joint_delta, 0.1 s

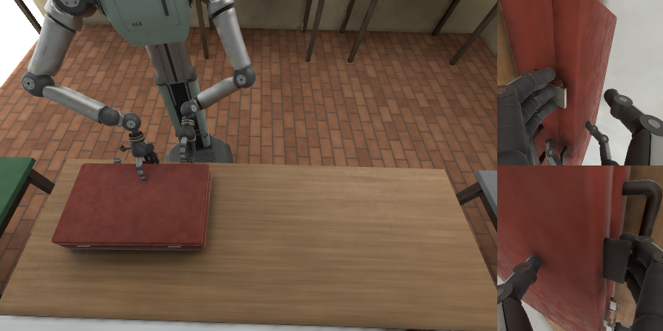R joints 31 48 -75 110 -24 -61 -66, 475 -173 105, 51 1 -86, -84 22 -50, 95, tips 0 -58 144, 23 55 147, 0 55 146, -23 55 147. L joints 36 20 -121 92 79 -45 -142, 463 2 133, 90 -24 -37, 36 -9 93, 61, tips 0 40 145, 23 -38 146, 0 -39 147, -23 -38 147. Torso joints 935. Base. Camera 1129 145 1100, -50 12 -86, 22 98 1

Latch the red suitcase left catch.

R496495512489474510512485t500507501i500500500m500500500r500500500 L490507526500480512497498t500500500i500500500m500502500r500500500 B500500500
